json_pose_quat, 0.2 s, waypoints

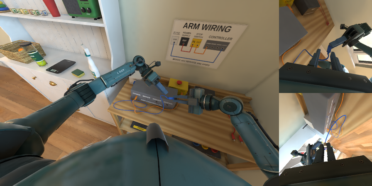R 435 -139 224, 45 74 -51, -70 -7 -71, 11. L 469 -77 234, -37 -75 -55, -72 -15 68, 34. Base. Camera 107 11 611, 66 9 -75, 13 -99 0
{"right": {"position": [0.435, -0.139, 0.224], "rotation": [0.496, -0.731, 0.468, 0.012], "gripper": 0.011}, "left": {"position": [0.469, -0.077, 0.234], "rotation": [0.471, 0.757, -0.451, 0.039], "gripper": 0.034}, "base": [0.000, 0.000, 0.000]}

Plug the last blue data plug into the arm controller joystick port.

{"right": {"gripper": 0.000}, "left": {"position": [0.465, -0.087, 0.240], "rotation": [0.493, 0.735, -0.466, 0.024]}}
